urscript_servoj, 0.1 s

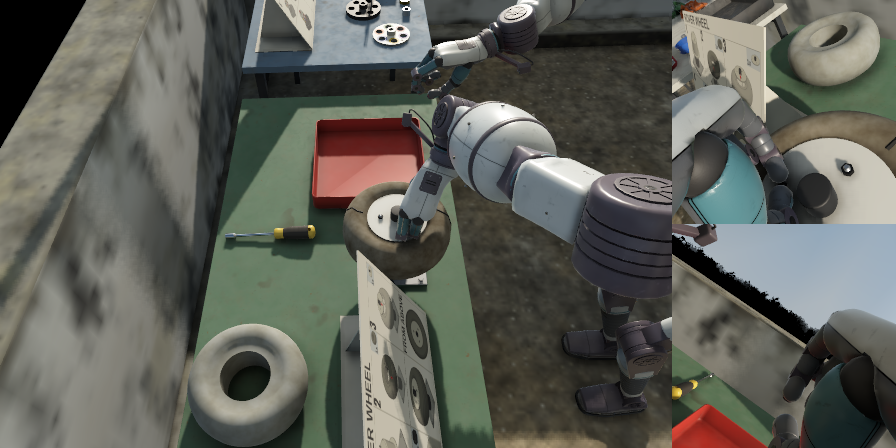R joints 110 81 -96 130 8 -36 81, 697 -291 262, 55 14 -82, 80 20 57, 5, tips 24 40 133, 26 77 135, 9 54 93. L joints 130 19 -116 100 73 -95 154, 745 39 174, 13 -5 -99, -34 -94 0, 0, tips 24 -45 133, 28 -70 136, 9 -56 78. Torso joints 422. Base. Camera 840 686 1043, 5 -60 -80, -100 -3 -4
servoj([1.9211, 1.4095, -1.6742, 2.2732, 0.1334, -0.6258, 1.4201]) # right
rq_move(244) # right
set_thumb([0.024, 0.040, 0.133]) # right
set_index([0.026, 0.077, 0.135]) # right
set_middle([0.009, 0.054, 0.093]) # right
servoj([2.2752, 0.3331, -2.0247, 1.7512, 1.2715, -1.6637, 2.6823]) # left
rq_move(255) # left
set_thumb([0.024, -0.045, 0.133]) # left
set_index([0.028, -0.070, 0.136]) # left
set_middle([0.009, -0.056, 0.078]) # left
set_torso([0.422])
set_base([0.000, 0.000, 0.0000])

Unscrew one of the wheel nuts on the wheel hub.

servoj([1.9276, 1.4102, -1.6720, 2.2749, 0.1437, -0.6280, 1.4124]) # right
servoj([2.3307, 0.4359, -2.0809, 1.8890, 1.0750, -1.4233, 2.3572]) # left
set_thumb([0.024, -0.042, 0.134]) # left
set_index([0.027, -0.072, 0.136]) # left
set_torso([0.419])
set_base([0.000, 0.000, -0.0001])
